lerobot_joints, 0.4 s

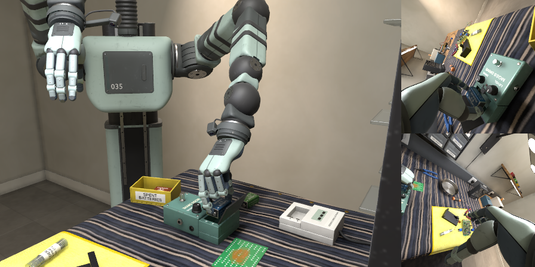R joints 152 5 37 94 38 -22 -3, 555 -68 265, 0 0 -100, 100 0 0, 81, tips 13 -10 103, 18 89 104, 3 90 105, -11 90 102. L joints 121 22 24 84 3 -13 -68, 620 176 61, 15 12 -98, -65 76 -1, 26, tips 13 -13 104, 12 -66 105, 6 -38 53, -8 -36 48. Torso joints 655. Camera 1171 50 348, -95 16 -26, 17 99 0
{"right_j1.pos": 151.7, "right_j2.pos": 4.8, "right_j3.pos": 36.7, "right_j4.pos": 93.6, "right_j5.pos": 37.7, "right_j6.pos": -21.8, "right_j7.pos": -2.6, "right_grip.pos": 100, "right_thumb_x.pos": 12.5, "right_thumb_y.pos": -10.3, "right_thumb_z.pos": 103.3, "right_index_x.pos": 17.8, "right_index_y.pos": 89.0, "right_index_z.pos": 104.3, "right_middle_x.pos": 3.3, "right_middle_y.pos": 89.6, "right_middle_z.pos": 105.3, "right_ring_x.pos": -10.6, "right_ring_y.pos": 89.9, "right_ring_z.pos": 102.2, "left_j1.pos": 121.4, "left_j2.pos": 21.6, "left_j3.pos": 23.5, "left_j4.pos": 83.7, "left_j5.pos": 3.3, "left_j6.pos": -12.5, "left_j7.pos": -68.3, "left_grip.pos": 32, "left_thumb_x.pos": 12.7, "left_thumb_y.pos": -13.0, "left_thumb_z.pos": 104.5, "left_index_x.pos": 12.4, "left_index_y.pos": -65.5, "left_index_z.pos": 105.4, "left_middle_x.pos": 5.5, "left_middle_y.pos": -38.0, "left_middle_z.pos": 52.9, "left_ring_x.pos": -8.3, "left_ring_y.pos": -35.5, "left_ring_z.pos": 47.6, "t1.pos": 655.2}

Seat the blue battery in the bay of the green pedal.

{"right_j1.pos": 151.7, "right_j2.pos": 4.8, "right_j3.pos": 36.7, "right_j4.pos": 93.6, "right_j5.pos": 37.7, "right_j6.pos": -21.8, "right_j7.pos": -2.6, "right_grip.pos": 100, "right_thumb_x.pos": 12.5, "right_thumb_y.pos": -10.3, "right_thumb_z.pos": 103.3, "right_index_x.pos": 17.8, "right_index_y.pos": 89.0, "right_index_z.pos": 104.3, "right_middle_x.pos": 3.3, "right_middle_y.pos": 89.6, "right_middle_z.pos": 105.3, "right_ring_x.pos": -10.6, "right_ring_y.pos": 89.9, "right_ring_z.pos": 102.2, "left_j1.pos": 119.7, "left_j2.pos": 21.5, "left_j3.pos": 23.3, "left_j4.pos": 83.1, "left_j5.pos": 2.3, "left_j6.pos": -11.9, "left_j7.pos": -69.0, "left_grip.pos": 13, "left_thumb_x.pos": 13.8, "left_thumb_y.pos": -25.7, "left_thumb_z.pos": 102.6, "left_index_x.pos": 13.7, "left_index_y.pos": -52.8, "left_index_z.pos": 103.5, "left_middle_x.pos": 5.5, "left_middle_y.pos": -38.0, "left_middle_z.pos": 52.9, "left_ring_x.pos": -8.3, "left_ring_y.pos": -34.8, "left_ring_z.pos": 48.2, "t1.pos": 655.3}
